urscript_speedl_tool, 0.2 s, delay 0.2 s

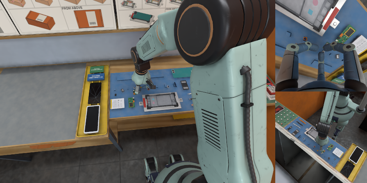R 17 614 404, 0 100 -1, -99 0 -13, 15, tips 0 -16 133, 13 7 133, -13 8 133. Base. Camera 1488, 0 85 53, 100 0 0

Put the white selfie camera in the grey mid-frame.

speedl(in_tool([-0.033, 0.032, 0.000, 0.01, 0.01, -0.04]), a=5)
rq_move(227)
set_thumb([0.000, 0.000, 0.000])
set_index([0.000, 0.000, 0.000])
set_middle([0.000, 0.000, 0.000])
set_base([0.000, 0.000, 0.00])
